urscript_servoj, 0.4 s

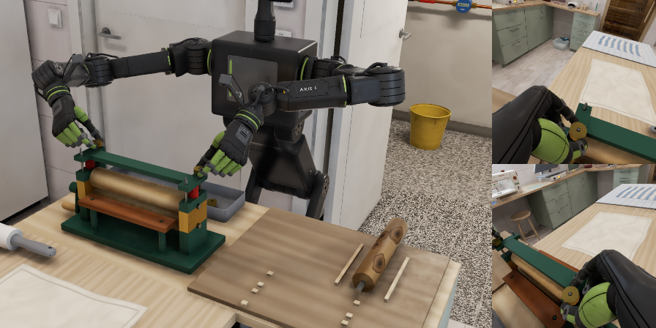R joints 80 48 -65 71 117 -64 11, 587 -189 1071, -24 67 -70, 94 34 0, 12, tips 15 28 124, 15 66 125, 7 43 74, -10 41 66, -21 39 59. L joints 109 45 -106 110 49 -55 132, 591 113 1071, 39 -59 -71, -83 -55 1, 11, tips 15 -28 124, 15 -66 126, 7 -43 74, -10 -40 66, -21 -39 60. Torso joints 401. Base. Camera 1625 722 1648, -82 -39 -42, -45 90 3
servoj([1.4033, 0.8408, -1.1343, 1.2434, 2.0435, -1.1114, 0.1986]) # right
rq_move(222) # right
set_thumb([0.015, 0.028, 0.124]) # right
set_index([0.015, 0.066, 0.125]) # right
set_middle([0.007, 0.043, 0.074]) # right
set_ring([-0.010, 0.041, 0.066]) # right
set_little([-0.021, 0.039, 0.059]) # right
servoj([1.9013, 0.7844, -1.8548, 1.9181, 0.8561, -0.9665, 2.3073]) # left
rq_move(226) # left
set_thumb([0.015, -0.028, 0.124]) # left
set_index([0.015, -0.066, 0.126]) # left
set_middle([0.007, -0.043, 0.074]) # left
set_ring([-0.010, -0.040, 0.066]) # left
set_little([-0.021, -0.039, 0.060]) # left
set_torso([0.401])
set_base([0.000, 0.000, 0.0000])

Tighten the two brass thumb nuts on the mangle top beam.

rq_move(255) # right
set_thumb([0.020, 0.068, 0.105]) # right
set_index([0.023, 0.025, 0.104]) # right
set_middle([0.007, 0.044, 0.069]) # right
set_ring([-0.010, 0.041, 0.061]) # right
set_little([-0.020, 0.040, 0.055]) # right
servoj([1.9008, 0.7837, -1.8549, 1.9187, 0.8571, -0.9666, 2.3076]) # left
rq_move(255) # left
set_thumb([0.017, -0.053, 0.116]) # left
set_index([0.019, -0.044, 0.118]) # left
set_middle([0.007, -0.043, 0.070]) # left
set_ring([-0.010, -0.040, 0.061]) # left
set_little([-0.020, -0.040, 0.055]) # left
set_base([0.000, 0.000, -0.0003])
